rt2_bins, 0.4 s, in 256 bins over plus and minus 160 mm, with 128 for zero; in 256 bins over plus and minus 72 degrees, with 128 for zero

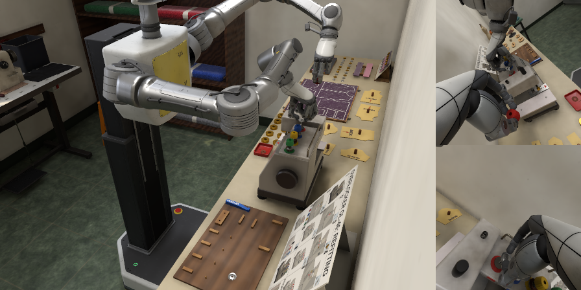R 565 98 264, 0 0 -100, 100 0 0, 6, tips 17 36 123, 18 67 124, 7 48 68, -11 46 60. L 566 321 328, 0 0 -100, -13 99 0, 14, tips 16 -34 133, 26 -64 135, 7 -64 135, -11 -46 60. Base. Camera 804 -996 894, -38 74 -55, 90 44 -4

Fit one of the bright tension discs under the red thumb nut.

0 129 127 127 128 128 128 255 128 128 128 128 128 128 128 128 128 128 128 128 128 128 128 128 128 128 255 128 128 128 128 128 128 128 128 128 128 128 128 128 128 128
